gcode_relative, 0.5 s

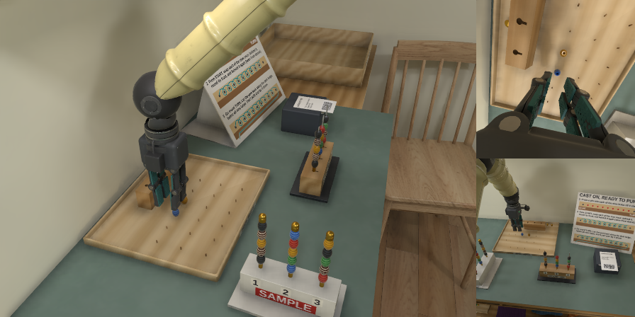R 872 -46 879, 0 0 -100, -100 -9 0, 26. Base. Camera 454 513 1443, 35 -75 -57, -91 -42 0

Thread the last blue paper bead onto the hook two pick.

G91 G1 X1.2 Y0.1 Z-40.0
